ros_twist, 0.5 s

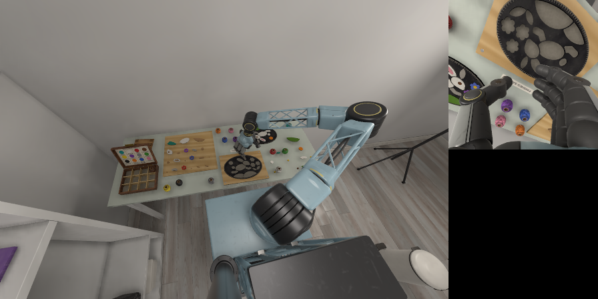R 538 -67 107, 0 1 -100, -45 89 1, 44, tips 0 -34 176, 30 32 178, 0 33 178, -30 32 178. Base. Head -12 57. Camera 9 189 988, 53 -11 -84, -20 -98 0

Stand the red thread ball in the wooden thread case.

twist: {linear: {x: -0.006, y: -0.232, z: 0.000}, angular: {x: 0.00, y: 0.00, z: 0.00}}
gripper: {position: 0.044}
thumb: {thumb_x: 0.000, thumb_y: 0.000, thumb_z: 0.000}
index: {index_x: 0.000, index_y: 0.000, index_z: 0.000}
middle: {middle_x: 0.000, middle_y: 0.000, middle_z: 0.000}
ring: {ring_x: 0.000, ring_y: 0.000, ring_z: 0.000}
cmd_vel: {linear: {x: 0.000, y: 0.000}, angular: {z: 0.000}}
head: {pan: 0.00, tilt: 0.00}
